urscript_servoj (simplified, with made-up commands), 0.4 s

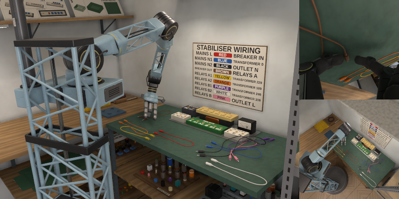R joints 24 74 37 90 140 -55 -7, 659 36 856, -38 8 -92, -76 -60 26, 25, tips 0 -25 158, 30 125 157, 0 23 160, -30 124 157. Torso joints 705. Camera -857 -792 1505, 85 45 -29, 45 -89 -5
servoj([0.4251, 1.2868, 0.6438, 1.5641, 2.4397, -0.9679, -0.1307])
rq_move(214)
set_thumb([0.000, -0.025, 0.158])
set_index([0.030, 0.125, 0.157])
set_middle([0.000, 0.023, 0.160])
set_ring([-0.030, 0.124, 0.157])
set_torso([0.705])

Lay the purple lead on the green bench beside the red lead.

servoj([0.5421, 1.1188, 0.6155, 1.7965, 2.3945, -0.8593, -0.1190])
rq_move(213)
set_thumb([0.000, -0.026, 0.158])
set_index([0.030, 0.124, 0.157])
set_ring([-0.030, 0.124, 0.158])
